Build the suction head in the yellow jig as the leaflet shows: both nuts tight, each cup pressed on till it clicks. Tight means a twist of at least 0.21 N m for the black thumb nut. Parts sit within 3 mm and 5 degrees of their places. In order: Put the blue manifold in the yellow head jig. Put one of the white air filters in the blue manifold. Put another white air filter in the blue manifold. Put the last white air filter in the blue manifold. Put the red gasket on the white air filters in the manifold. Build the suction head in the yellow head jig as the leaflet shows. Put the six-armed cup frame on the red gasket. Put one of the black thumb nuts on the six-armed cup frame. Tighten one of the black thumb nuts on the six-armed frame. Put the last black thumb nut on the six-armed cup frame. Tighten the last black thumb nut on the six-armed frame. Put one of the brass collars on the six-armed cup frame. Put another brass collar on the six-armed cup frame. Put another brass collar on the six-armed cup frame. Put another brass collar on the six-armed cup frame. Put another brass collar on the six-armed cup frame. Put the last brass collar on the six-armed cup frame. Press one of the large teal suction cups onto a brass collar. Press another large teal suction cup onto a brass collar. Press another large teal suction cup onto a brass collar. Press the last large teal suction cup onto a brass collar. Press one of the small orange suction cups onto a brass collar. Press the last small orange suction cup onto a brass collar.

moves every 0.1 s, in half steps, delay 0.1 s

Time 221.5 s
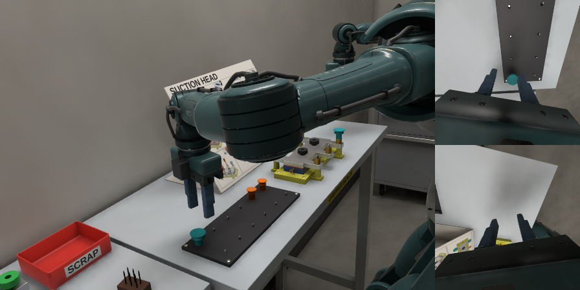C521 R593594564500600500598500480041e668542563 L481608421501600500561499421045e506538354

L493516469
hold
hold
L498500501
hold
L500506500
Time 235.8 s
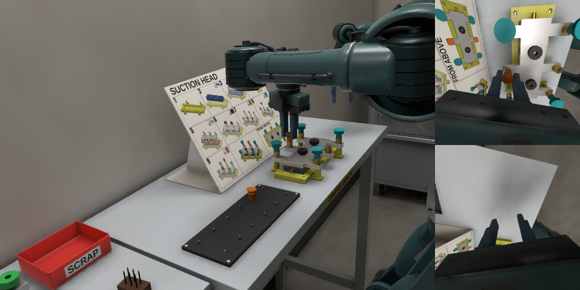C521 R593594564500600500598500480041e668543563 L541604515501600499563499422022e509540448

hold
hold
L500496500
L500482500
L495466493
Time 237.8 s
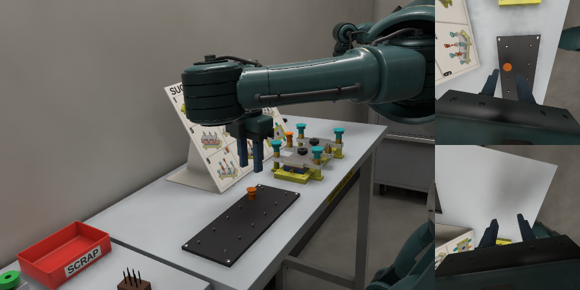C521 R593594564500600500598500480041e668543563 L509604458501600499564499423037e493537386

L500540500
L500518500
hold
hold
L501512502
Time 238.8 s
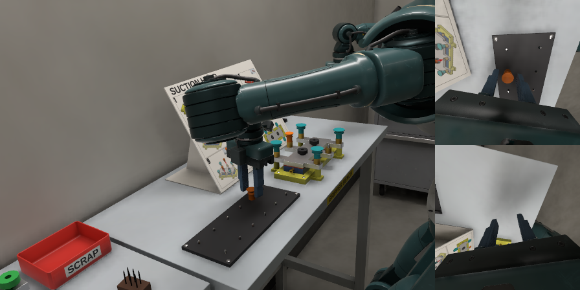C521 R593594564500600500598500480041e668543563 L509617458500600499564499423037e493544387

hold
L500500500502500499482
hold
hold
hold
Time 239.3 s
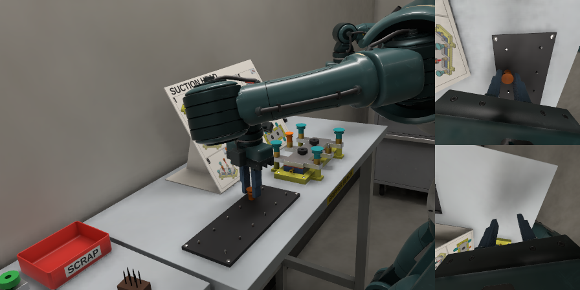C521 R593594564500600500598500480041e668543563 L509618458501600500564500423023e493544386

hold
hold
L500482500500500500495
L505464502e499478503
L522444513
L540430528
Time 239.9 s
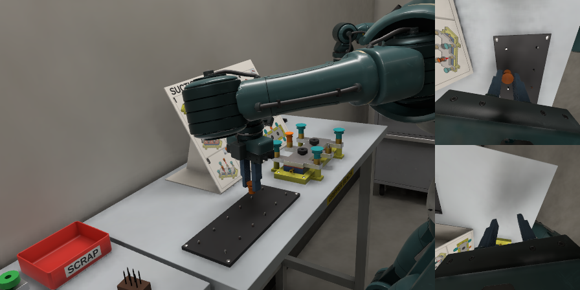C521 R593594564500600500598500480041e668543563 L510612458501600500564500423022e493542386

L552426538
L560426542
L564428542
L565430544e502462570
L563432545e507460572
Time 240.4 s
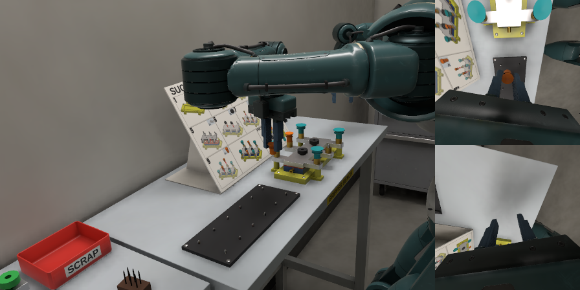C521 R593594564500600500598500480041e668542563 L526592469500600500564500423022e492534400

L561440544e513460572
L552464537e514476561
L543490531
L552518537
L564538547
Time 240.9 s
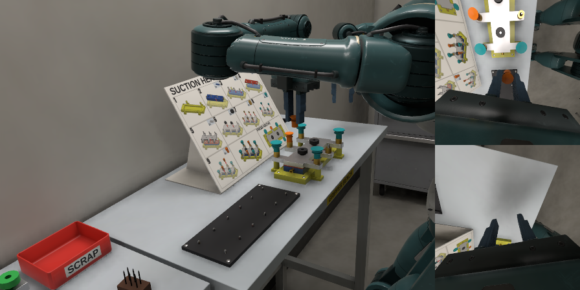C521 R593594564500600500598500480041e668543563 L540582480500600500564499423022e495526418

L572548552
L573552554
L570552551
L566548546e544520569
L547540534
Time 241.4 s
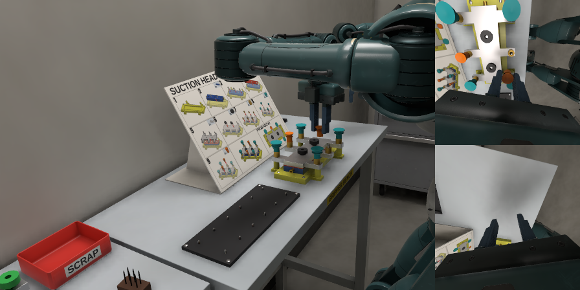C521 R593594564500600500598500480041e668543563 L560595494501600499564499423022e504533441

L527528520
L511514507
hold
hold
hold
L500500500500500500490
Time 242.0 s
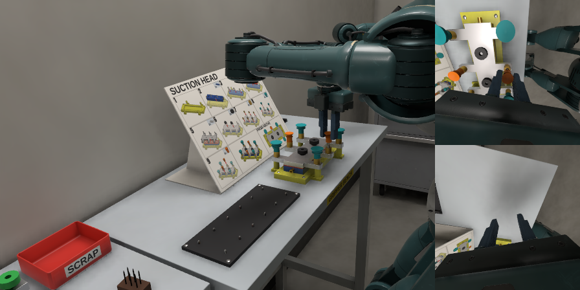C521 R593594564500600500598500480041e668543563 L565600498501600500564499423022e509536448

L500504500
L500508500
L500508500
L500508500500498500500
L500510500
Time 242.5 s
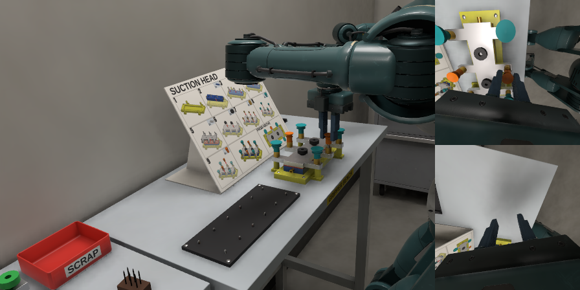C521 R593594564500600500598500480041e668543563 L565601498501600500564500423022e509537448

L500510500
L500510500
L500510500
L500508500
L500508500
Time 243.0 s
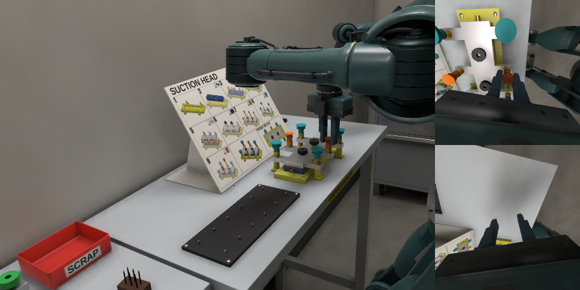C521 R593594564500600500598500480041e668543563 L565604498501600500564499423022e509538448

hold
hold
L500500500
hold
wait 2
L500500500500500500515
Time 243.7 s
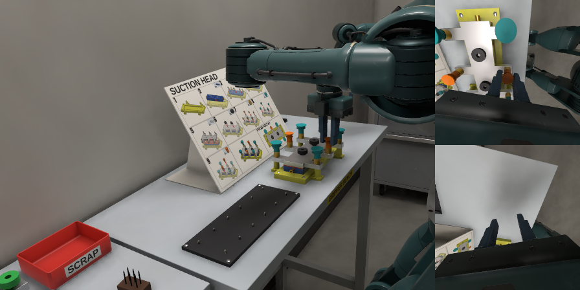C521 R593594564500600500598500480041e668543563 L565604498501600500564499423022e509538448

hold
hold
hold
hold
L497490499
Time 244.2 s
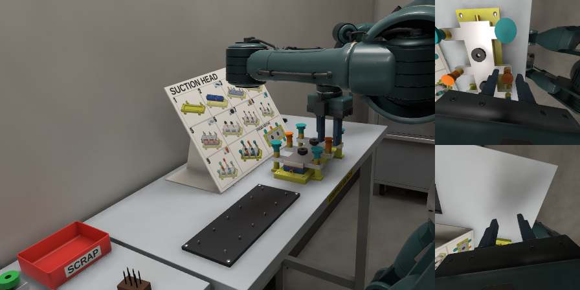C521 R593594564500600500598500480041e668543563 L565604498501600500564499423037e509538448

L496478495
L485470482
L470468464
L454462444
L445454431501500502500
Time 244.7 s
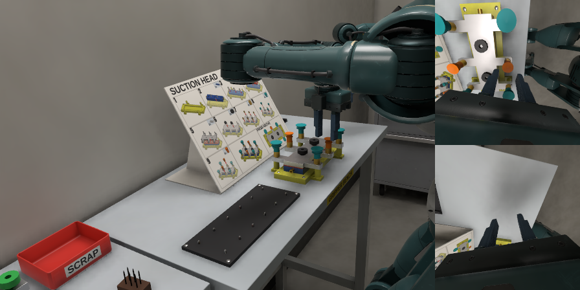C521 R593594564500600500598500480041e668543563 L562598494501600500564499423037e506535443

L441452426
L439452426e463468405
L442452428
L444454429
L456464444
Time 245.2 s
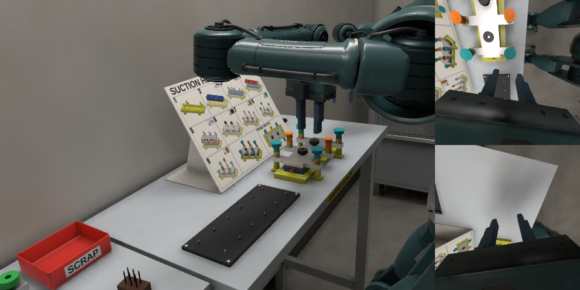C521 R593594564500600499598500480041e668543563 L546585474500600501564501424037e495527418

L469476462
L483486483
hold
L500500500
hold
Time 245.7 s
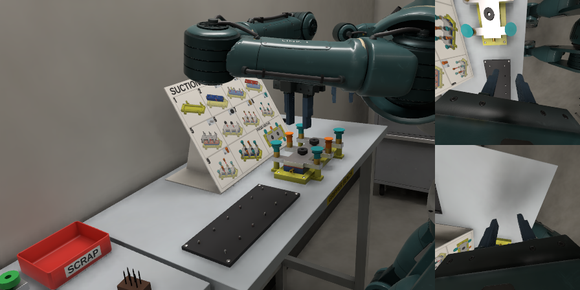C521 R593594564500600500598500480041e668543563 L538579465500600500564500423037e493525405

hold
hold
hold
hold
hold
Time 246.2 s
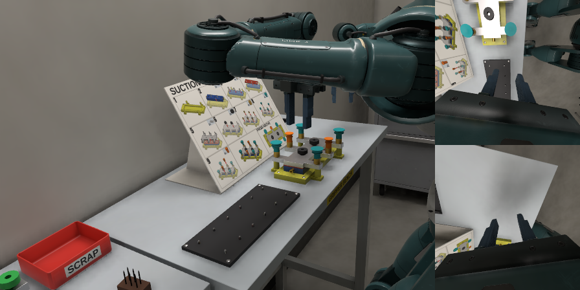C521 R593594564500600500598500480041e668543563 L539579465500600500564500423037e493525405

hold
hold
hold
hold
hold
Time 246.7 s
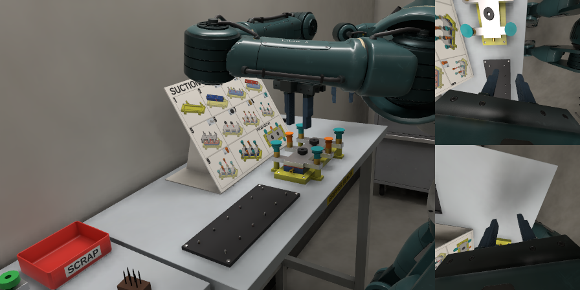C521 R593594564500600500598500480041e668543563 L539579465500600500564500423037e493525405

done
